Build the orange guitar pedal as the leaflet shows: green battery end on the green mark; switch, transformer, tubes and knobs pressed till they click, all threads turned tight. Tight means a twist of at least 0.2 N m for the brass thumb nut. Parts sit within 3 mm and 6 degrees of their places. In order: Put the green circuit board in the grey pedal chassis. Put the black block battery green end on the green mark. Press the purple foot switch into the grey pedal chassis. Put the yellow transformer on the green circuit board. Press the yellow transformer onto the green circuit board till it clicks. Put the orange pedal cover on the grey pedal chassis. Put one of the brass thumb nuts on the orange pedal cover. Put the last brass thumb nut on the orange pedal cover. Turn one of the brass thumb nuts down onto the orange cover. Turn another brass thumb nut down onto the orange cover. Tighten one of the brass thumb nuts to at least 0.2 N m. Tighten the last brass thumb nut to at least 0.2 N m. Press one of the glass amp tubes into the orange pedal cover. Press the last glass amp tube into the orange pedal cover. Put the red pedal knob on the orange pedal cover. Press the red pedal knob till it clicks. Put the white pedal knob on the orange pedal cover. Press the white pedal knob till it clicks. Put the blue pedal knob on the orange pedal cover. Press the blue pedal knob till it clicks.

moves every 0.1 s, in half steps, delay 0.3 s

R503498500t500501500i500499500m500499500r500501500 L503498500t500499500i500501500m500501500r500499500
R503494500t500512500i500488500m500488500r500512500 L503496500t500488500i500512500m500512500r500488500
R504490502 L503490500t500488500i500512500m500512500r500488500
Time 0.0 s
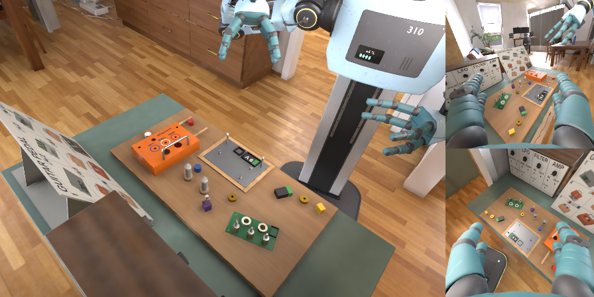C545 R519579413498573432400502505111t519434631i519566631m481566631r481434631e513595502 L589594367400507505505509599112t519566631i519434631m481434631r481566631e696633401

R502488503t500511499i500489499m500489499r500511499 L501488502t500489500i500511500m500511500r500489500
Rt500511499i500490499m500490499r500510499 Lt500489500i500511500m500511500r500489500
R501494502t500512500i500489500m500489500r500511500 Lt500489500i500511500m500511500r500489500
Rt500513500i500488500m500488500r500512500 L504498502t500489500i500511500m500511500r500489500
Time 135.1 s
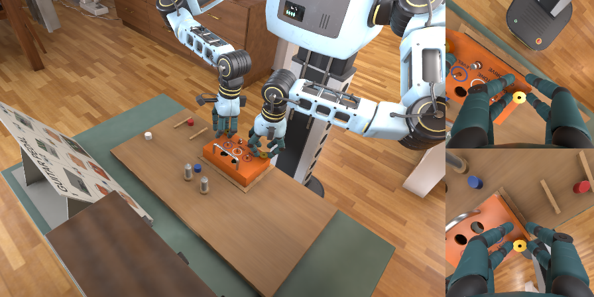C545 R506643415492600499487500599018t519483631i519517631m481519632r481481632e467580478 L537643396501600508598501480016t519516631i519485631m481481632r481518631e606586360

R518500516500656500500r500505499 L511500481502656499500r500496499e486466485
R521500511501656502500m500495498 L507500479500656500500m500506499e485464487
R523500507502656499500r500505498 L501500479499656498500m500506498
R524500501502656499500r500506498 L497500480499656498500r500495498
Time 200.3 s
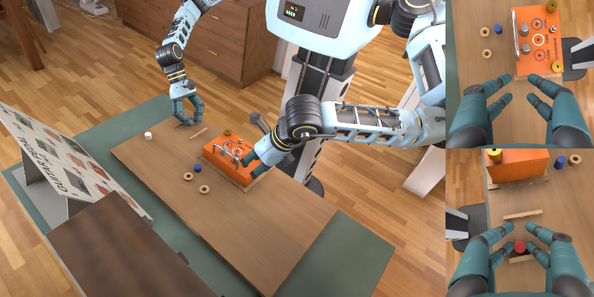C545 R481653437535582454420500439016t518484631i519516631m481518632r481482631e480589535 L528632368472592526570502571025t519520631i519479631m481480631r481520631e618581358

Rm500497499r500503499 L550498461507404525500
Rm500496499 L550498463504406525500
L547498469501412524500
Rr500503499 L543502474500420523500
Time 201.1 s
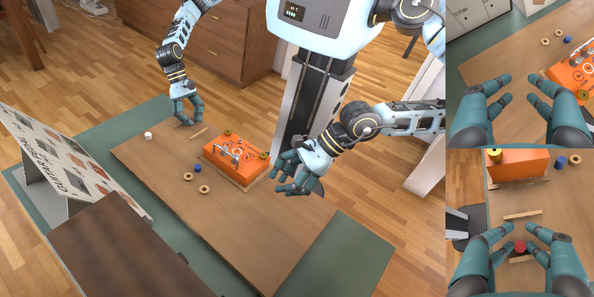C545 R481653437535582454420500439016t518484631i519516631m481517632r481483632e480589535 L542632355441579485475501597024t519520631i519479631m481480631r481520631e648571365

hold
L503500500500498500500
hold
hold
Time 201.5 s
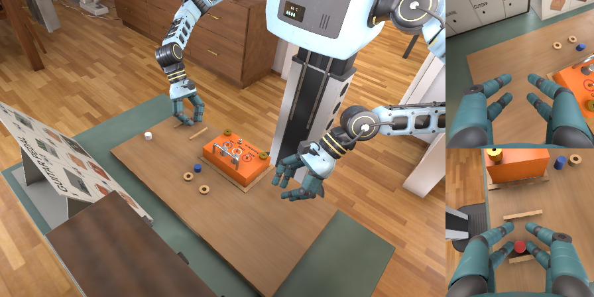C545 R481653437535582454420500439016t518484631i519516631m481517631r481483631e480589535 L544635354440577476463500593024t519520631i519479631m481480631r481520631e650572366

Rr500505499
L501500502
Rm500495499
R500500503
Rm500494499
hold
Rm500494498
Rr500506498
hold
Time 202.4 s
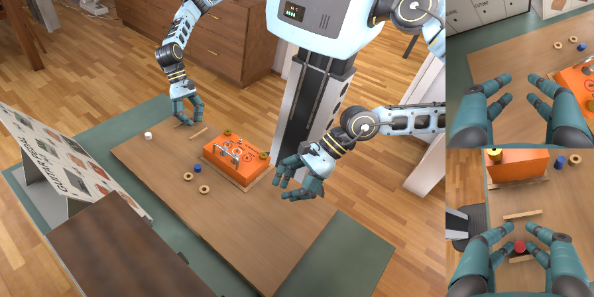C545 R481653437535582454420500439016t518484631i519516631m481517631r481483631e480589535 L544635354441577476462500593024t519520631i519479631m481480631r481520631e651572366

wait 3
R501478502
R502454499
R511424491500506500500m500494498r500507498
R524406479500512500500
R550412453500526500500
R573430428500540500500
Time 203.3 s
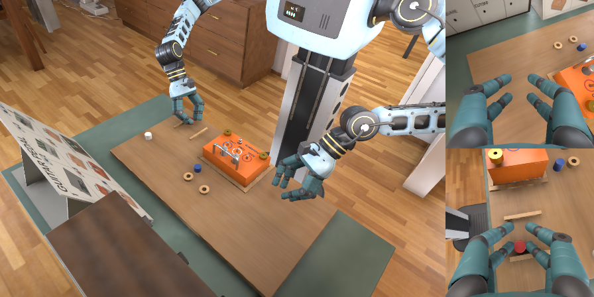C545 R481650438535582454420500439016t518484631i519516631m481517631r481483631e479588535 L544635354441577476462500593024t519520631i519479631m481480631r481520631e650572366

R592458407499550498500
R603476394497556500500
R606488389497560500500m500493497
R608490388497562500500r500507498
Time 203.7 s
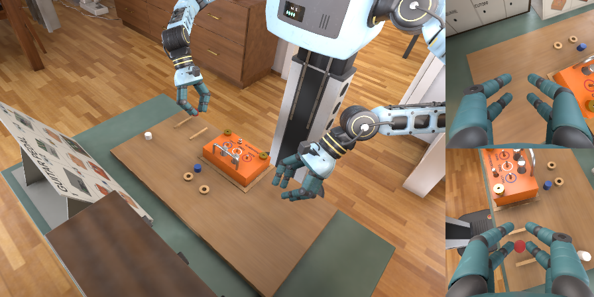C545 R485638433530582452415500447016t518484631i519516631m481517631r481483631e478587534 L544635354441577476462500593024t519520631i519479631m481480631r481520631e651572366

R608492388497564500500
R607494391496562501500
R602496400496558501500
R591498411498550501500m500493498
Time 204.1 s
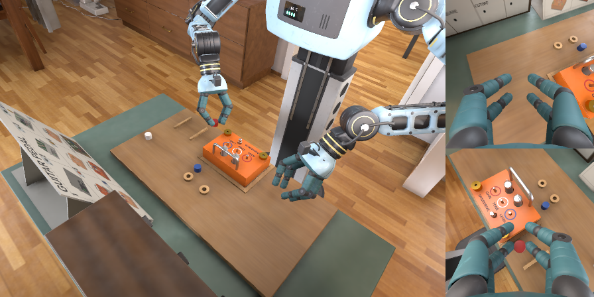C545 R503635414513582445402501478016t518484631i519516631m481517631r481483631e486604519 L544635354441577476462500593024t519520631i519479631m481480631r481520631e650572366

R571502434498538501500
R549508456498526501500
R528510478r500508498
Rr500508497
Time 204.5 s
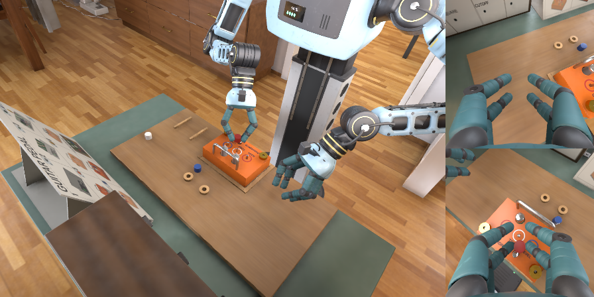C545 R517635399496582443400501507016t518484631i519516631m481516631r481483631e502616498 L544635354441577476462500593024t519520631i519479631m481480631r481520631e650572366

hold
hold
hold
R501500502m500492498
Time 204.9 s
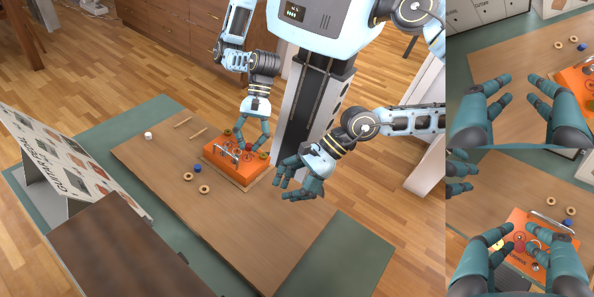C545 R525636392488582443402500522016t518484631i519516631m481517631r481483631e510618491 L544635354441577476462500593024t519520631i519479631m481480631r481520631e650572366

hold
hold
R499500496
R496502488
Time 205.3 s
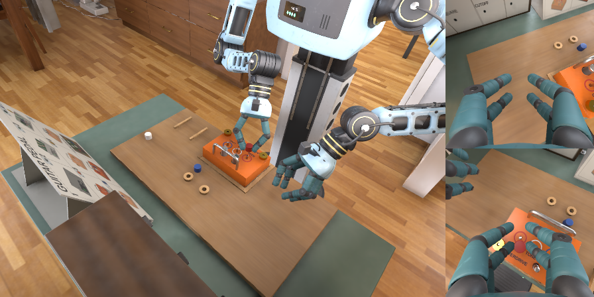C545 R525636391488581443402500522016t518484631i519516631m481517631r481484631e510618491 L544635354441577476462500593024t519520631i519479631m481480631r481520631e650572366

R494504482500502500500
R495504481
R495504487m500491498
R498504494500500500500
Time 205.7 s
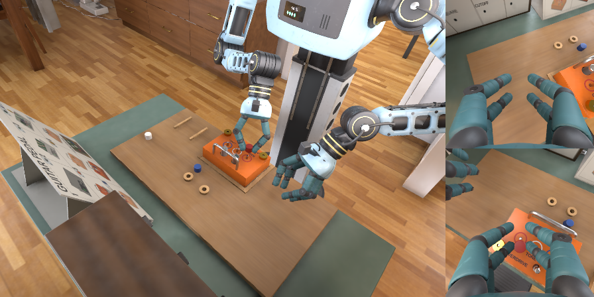C545 R525636391488581443402500522016t518484631i519516631m481517631r481484631e510618490 L544635354441577476462500593024t519520631i519479631m481480631r481520631e650572366

R499506498m500491497
R500508503r500508498
R500508503
R500510503
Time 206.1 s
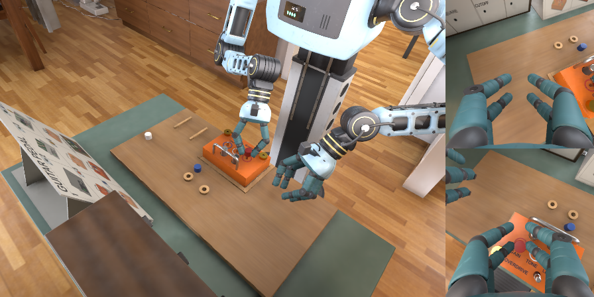C545 R524637388487582444403500522016t518484631i519516631m481517632r481484631e510618488 L544635354441577476462500593024t519520631i519479631m481480631r481520631e650572366

R500510503
R500510503
hold
R501504502
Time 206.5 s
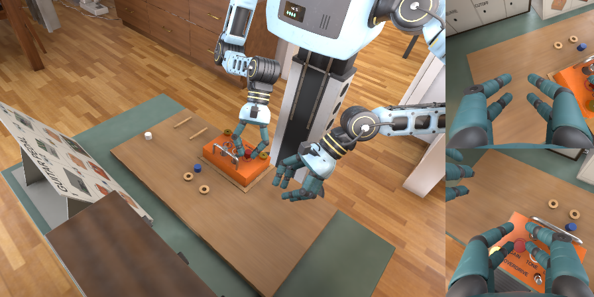C545 R524639388487582444403500522016t518484631i519516631m481516631r481483631e511618489 L544635354441577476462500593024t519520631i519479631m481480631r481520631e650572366

Rr500509497
Rm500492496
hold
R500498503
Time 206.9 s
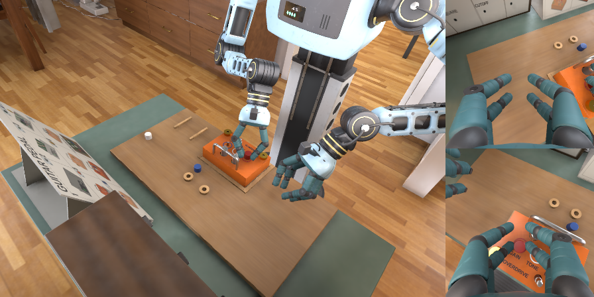C545 R524640388487582444402500522016t518484631i519516631m481516631r481483632e511618489 L544635354441577476462500593024t519520631i519479631m481480631r481520631e650572366

Rm500491497
hold
hold
Rt500493500i500507500m500499498r500502497
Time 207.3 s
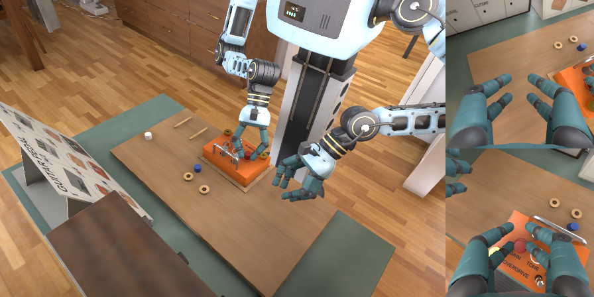C545 R524640388487582444402500522016t518484631i519516631m481517631r481483631e511618489 L544635354441577476462500593024t519520631i519479631m481480631r481520631e650572366

Rm500500498r500500497
Rm500501499r500499498
Rm500501499r500499499
Rm500502500r500498500
